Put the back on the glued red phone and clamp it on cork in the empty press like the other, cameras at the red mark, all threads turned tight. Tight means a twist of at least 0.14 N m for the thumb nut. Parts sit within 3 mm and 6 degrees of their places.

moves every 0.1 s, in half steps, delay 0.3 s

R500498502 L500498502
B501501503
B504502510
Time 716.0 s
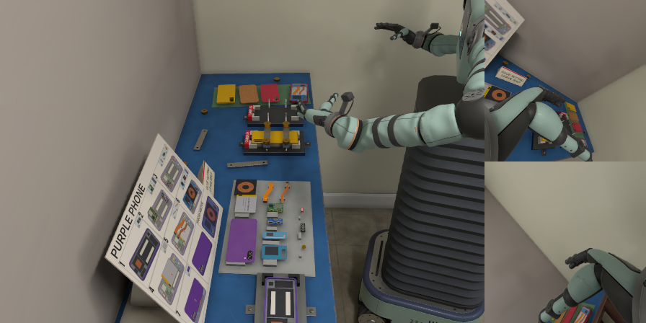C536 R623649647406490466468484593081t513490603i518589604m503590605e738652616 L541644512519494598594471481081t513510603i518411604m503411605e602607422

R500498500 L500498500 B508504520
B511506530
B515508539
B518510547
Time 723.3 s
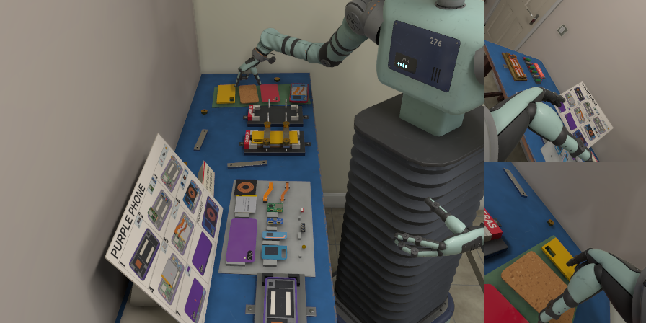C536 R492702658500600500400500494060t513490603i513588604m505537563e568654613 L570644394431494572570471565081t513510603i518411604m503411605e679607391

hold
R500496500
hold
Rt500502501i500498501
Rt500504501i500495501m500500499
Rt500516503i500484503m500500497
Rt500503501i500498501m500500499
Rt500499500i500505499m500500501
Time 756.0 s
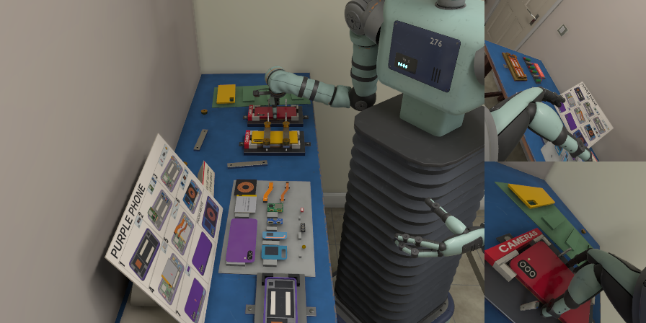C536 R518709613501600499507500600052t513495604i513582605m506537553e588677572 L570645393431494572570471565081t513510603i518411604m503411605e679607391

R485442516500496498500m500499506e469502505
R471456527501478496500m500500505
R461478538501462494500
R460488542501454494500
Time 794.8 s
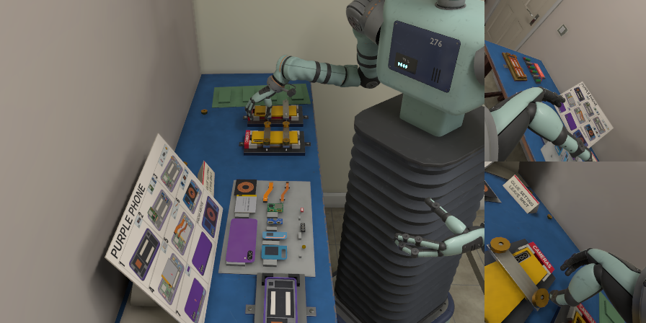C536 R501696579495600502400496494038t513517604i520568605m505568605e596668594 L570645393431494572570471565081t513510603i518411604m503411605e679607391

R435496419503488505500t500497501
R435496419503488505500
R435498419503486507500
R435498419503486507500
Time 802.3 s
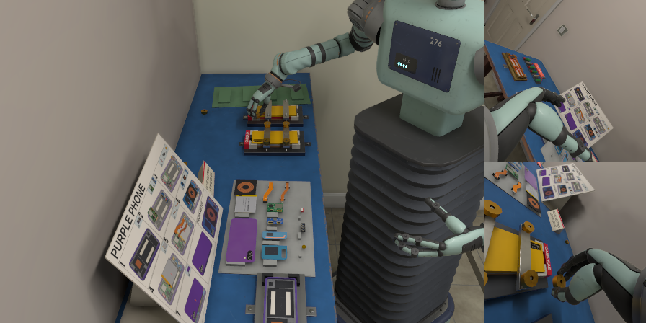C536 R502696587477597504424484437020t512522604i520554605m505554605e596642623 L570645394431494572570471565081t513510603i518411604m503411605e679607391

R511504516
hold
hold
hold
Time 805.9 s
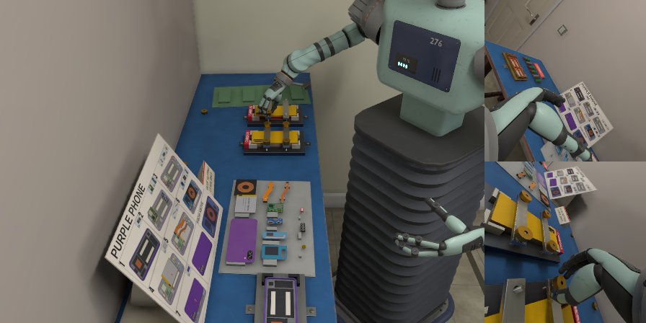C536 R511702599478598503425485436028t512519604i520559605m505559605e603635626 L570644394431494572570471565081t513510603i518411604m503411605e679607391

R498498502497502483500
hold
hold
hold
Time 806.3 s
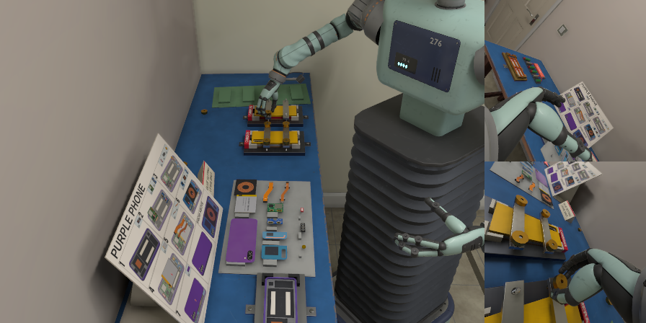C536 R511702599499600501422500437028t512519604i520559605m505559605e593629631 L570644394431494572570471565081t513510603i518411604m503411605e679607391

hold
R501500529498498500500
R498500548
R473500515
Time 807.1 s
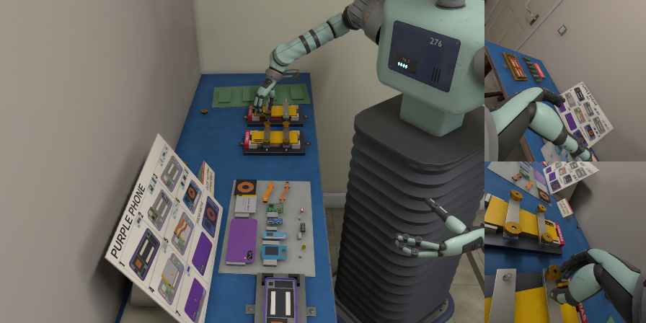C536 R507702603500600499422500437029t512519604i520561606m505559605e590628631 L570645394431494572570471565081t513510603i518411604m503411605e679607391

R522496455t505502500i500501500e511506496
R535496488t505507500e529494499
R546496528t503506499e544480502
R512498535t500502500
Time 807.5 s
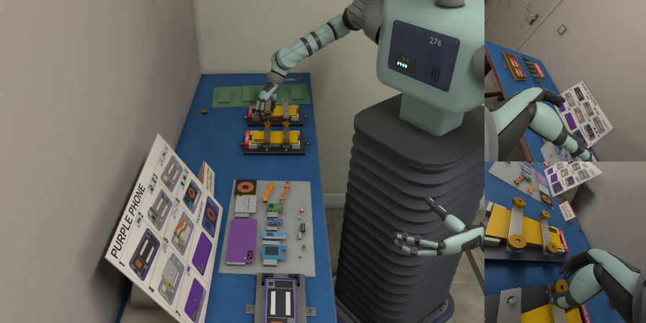C536 R510703596500600500422500437033t510513605i520559605m505559605e590629631 L570644394431494572570471565081t513510603i518411604m503411605e679607391

R472500530m500499500
R468500541t499499500m499494499
R477500547
R465502514i499494500m500495499
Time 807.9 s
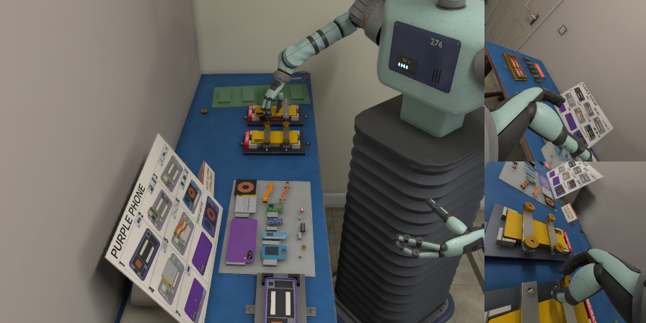C536 R515702599500600500422500437030t513520604i520560605m506565606e595627631 L570645393431494572570471565081t513510603i518411604m503411605e679607391

R454500474i499491499m500499500
R486496465i500496500m500501500
R527496472i501500500
R531496463i500501500
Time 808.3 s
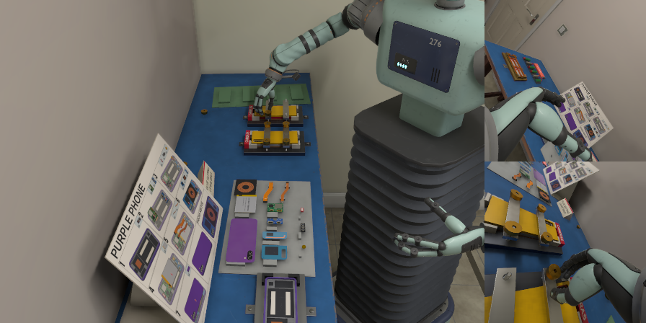C536 R507703603500600499422500437028t513519604i520561606m505558605e590628631 L570644394431494572570471565081t513510603i518411604m503411605e679607391

R522496455t504502500i500501500
R535498488t505506500
R546498528t503505500
R512498535t501502500
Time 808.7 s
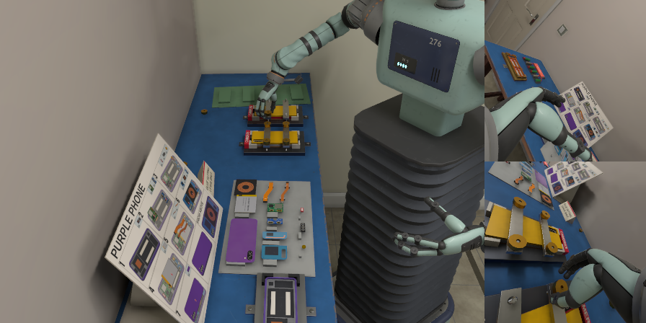C536 R510703596500600500422500437033t510514605i520559605m505560605e589627632 L570644394431494572570471565081t513510603i518411604m503411605e679607391

R472500530t499500500
R468500541m499494499
R477500547m499493499
R465500514m500494499
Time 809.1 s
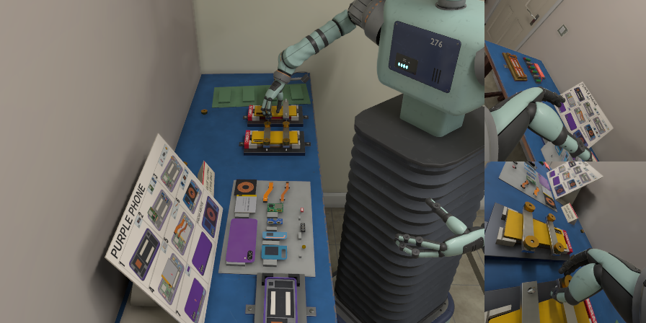C536 R515702599500600500422500437030t514520605i520559605m506565606e594625632 L570645393431494572570471565081t513510603i518411604m503411605e679607391

R456500474i499491499m500499500
R486498465i500497499m500501500e482506499
R525496472e521502498
R531496463i500501500
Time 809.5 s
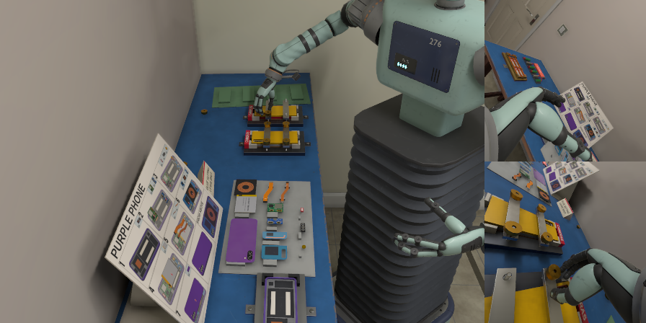C536 R507703603500600499422500437028t513519604i520561606m505558605e589626632 L570644394431494572570471565081t513510603i518411604m503411605e679607391

R522496455t504502500
R535496488t505506500
R546498528t503506499
R512498535t501502500
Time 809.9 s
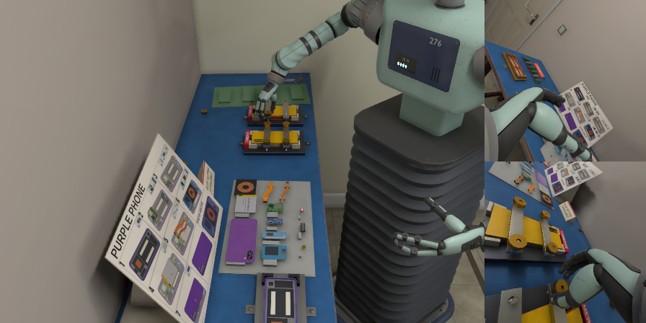C536 R510703596500600500422500437033t510513605i520559605m505559605e589627632 L570644394431494572571471565081t513510603i518411604m503411605e679607391

R472500530
R468500541t499499500
R477500547m499493498
R465500514m500494498
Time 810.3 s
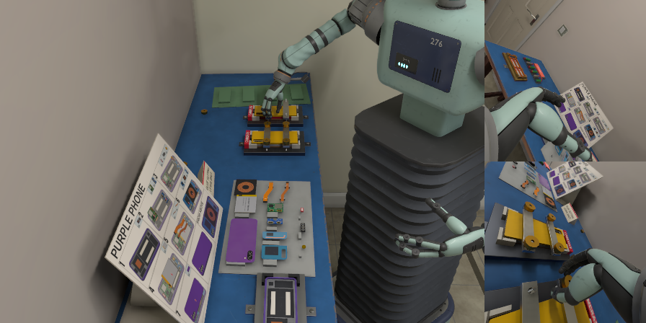C536 R515702599500600499422500437030t514520604i520559605m506565606e593624632 L570645393431494572570471565081t513510603i518411604m503411605e679607391

R454500476i499491499m500499500
R486498467i499496500
R525496472i500499500
R531496461i500501500m500501500
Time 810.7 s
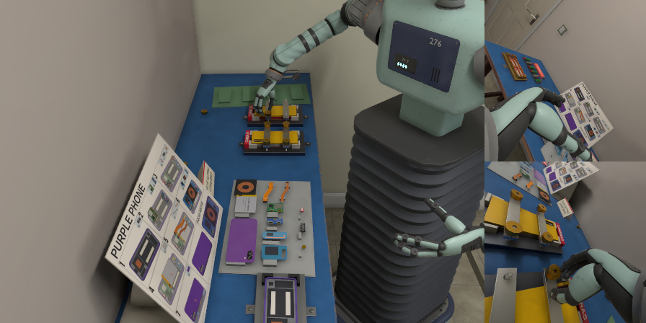C536 R507703603500600499422500437028t513519604i520561605m505558604e588625632 L570644394431494572570471565081t513510603i518411604m503411605e679607391

R522496455
R535496488t504506500
R546498528t502505500
R512498535t501502500
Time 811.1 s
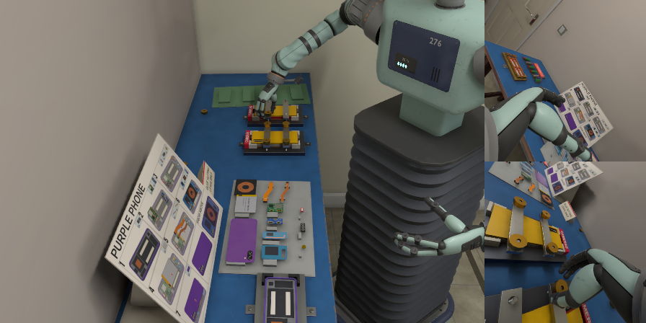C536 R511703596500600500422500437033t511514605i520559605m505559605e587625633 L570644394431494572570471565081t513510603i518411604m503411605e679607391

R472500530
R468502541t500499500m499494499
R477500547m499493499
R465500514m500494499
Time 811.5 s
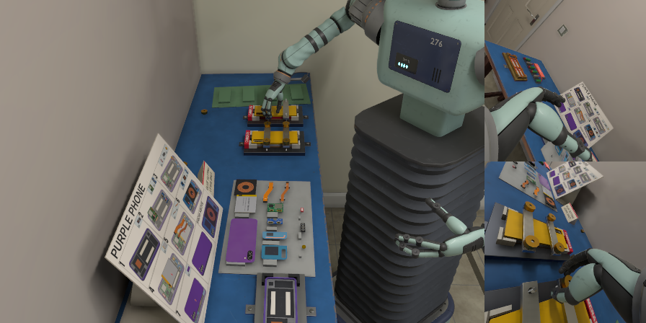C536 R515702599500600500422500437030t513520605i520560605m506565606e592622633 L570645393431494572570471565081t513510603i518411604m503411605e679607391

R454500474i499491499m500499500
R486498465i500496500m500501500
R527496472i500499500
R531496463i500501500e518500499
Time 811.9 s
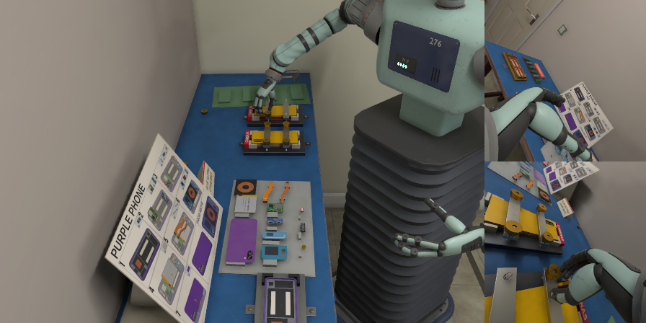C536 R507703603500600499422500437028t513519605i520561605m505558605e587624633 L570644394431494572570471565081t513510603i518411604m503411605e679607391

R522496455t503503500
R533496488t503506499
R544498528
R509498532t500501500
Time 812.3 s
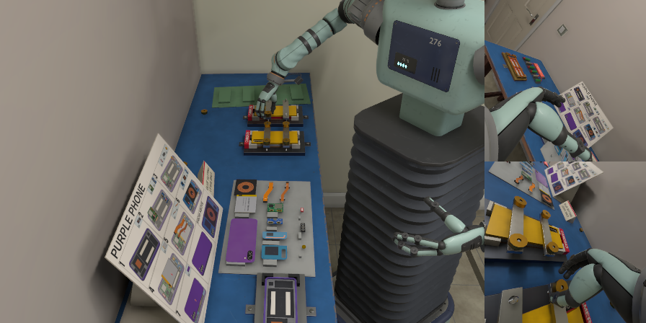C536 R510703596500600500422500437033t511514605i520559605m505559605e586623633 L570644394431494572570471565081t513510603i518411604m503411605e679607391

R466498518
R465500512m499496499
Rm499496499
R496498501m500499500
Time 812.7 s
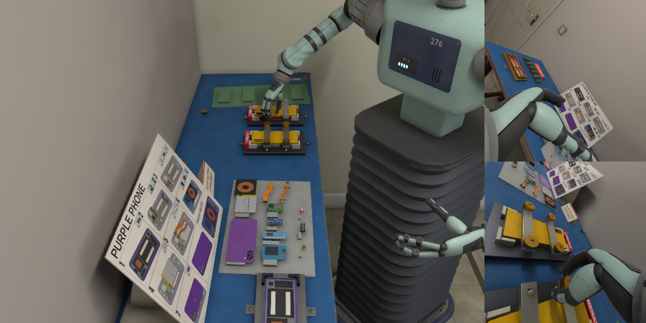C536 R514703598500600500422500437030t513519604i520560605m506563606e590621633 L570645393431494572570471565081t513510603i518411604m503411605e679607391

hold
hold
hold
hold
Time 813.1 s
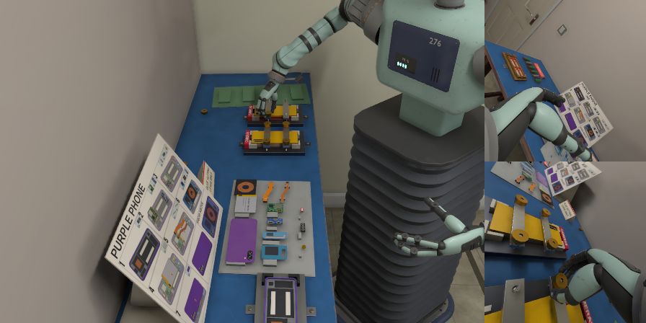C536 R511703600500600500422500437028t513519605i520560605m505559605e587622633 L570644394431494572570471565081t513510603i518411604m503411605e679607391

R500498500
hold
hold
R503498527
R500498547
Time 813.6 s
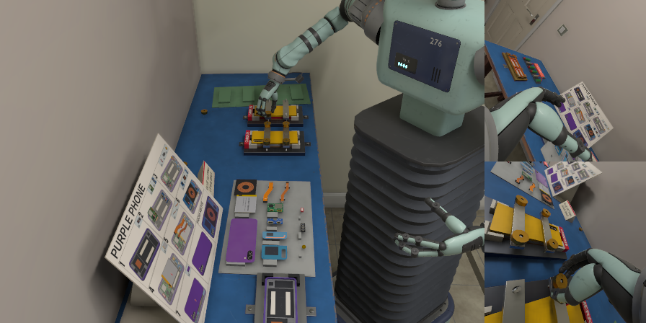C536 R511703600500600500422500437028t513519605i520560605m505559605e587622633 L570644394431494572570471565081t513510603i518411604m503411605e679607391

R473498514
R456500472i499492499
R489498470
R533496484i500499500
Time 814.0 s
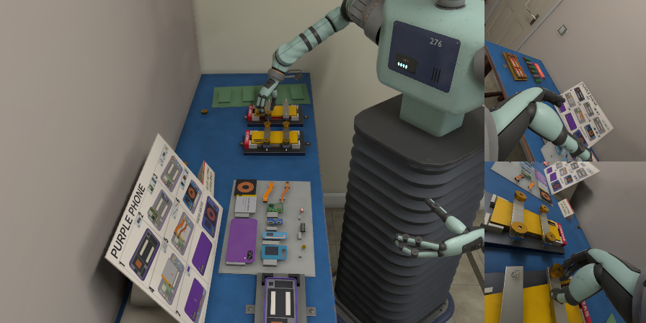C536 R510703605500600499422500437031t513519605i521565606m505559605e588622633 L570645393431494572570471565081t513510603i518411604m503411605e679607391

R536496492
hold
hold
hold
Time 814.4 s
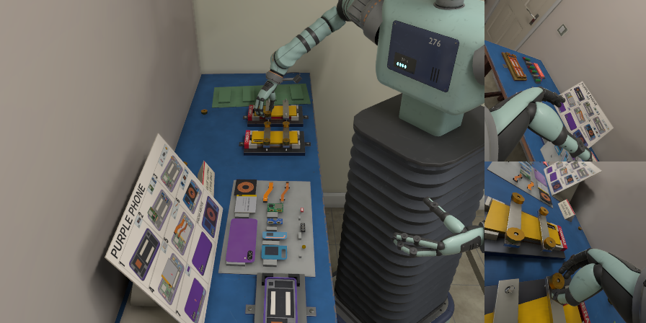C536 R510703600500600500422500437028t512519605i520559605m505559605e585621634 L569644394431495572570471565081t513510603i518411604m503411605e679607391

hold
hold
hold
R500500500
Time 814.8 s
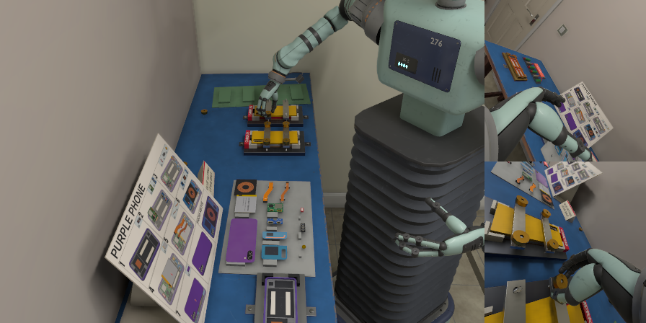C536 R511703599500600500422500437028t512519605i520559605m505559605e587621634 L570644394431494572570471565081t513510603i518411604m503411605e679607391

hold
hold
hold
Rt500505500i500496500m500495500
hold
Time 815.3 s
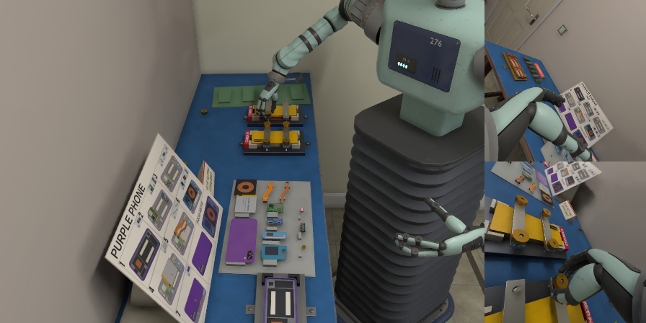C536 R511703599500600500422500437028t512519605i520559605m505559605e586621634 L570644394431494572570471565081t513510603i518411604m503411605e679607391

Rt500505500i500496500m500495500
Rt501500500i500495500m500499500
Rt501504499i500499500m500498499
Rt501508498i499498499m500496498
R500498502t501510498i499498499
Rt500507498m500497499
R500496500502516498500e506496501
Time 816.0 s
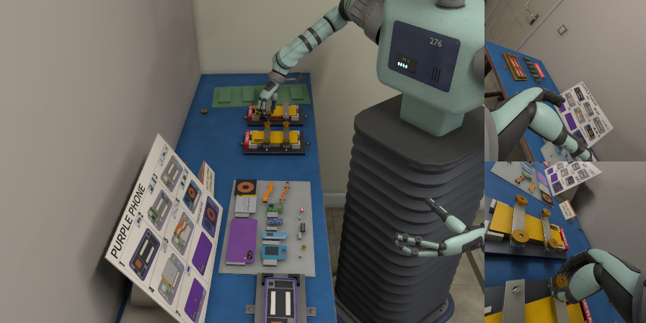C536 R511703599500600500422500437022t513521605i520555606m505556606e586621634 L570645394431494572570471565081t513510603i518411604m503411605e679607391

R500496498502546498500
R500496498500564500500m500496499e569572468
R498496500500570502500t501507498i500496499
R500496502502574502500t501509498
